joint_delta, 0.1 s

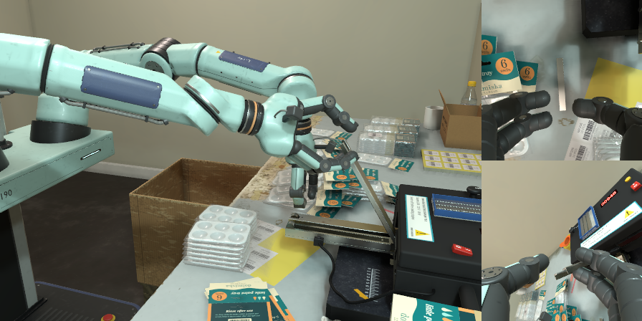R joints 22 61 45 75 21 -5 74, 933 -79 281, 82 50 -29, 1 -50 -86, 36, tips 0 -30 177, 15 29 178, -15 28 178. L joints -19 82 -42 29 -2 84 70, 831 99 65, 11 0 -99, 0 -100 0, 26, tips 0 25 158, 15 -24 160, -15 -24 160. Torso joints 468. Camera 1000 -872 512, -31 89 -33, 95 32 0

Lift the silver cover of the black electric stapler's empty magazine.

R479497482477509507503509t500495500i500504500m500510500 L501500500497499502500499t500500500i500500500m500500500
